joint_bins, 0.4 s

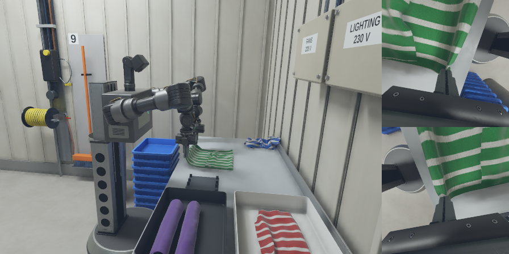R joints 109 20 -109 126 -70 8 108, 415 -136 60, 0 0 -100, 100 -6 0, 2. L joints 108 18 -109 120 -70 8 98, 437 127 54, 0 0 -100, -100 5 0, 3. Torso joints 624. Base. Camera 609 -1401 558, -13 96 -25, 99 14 1

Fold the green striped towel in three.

141 130 130 105 125 155 103 0 137 128 131 108 124 149 112 13 129 128 128 128
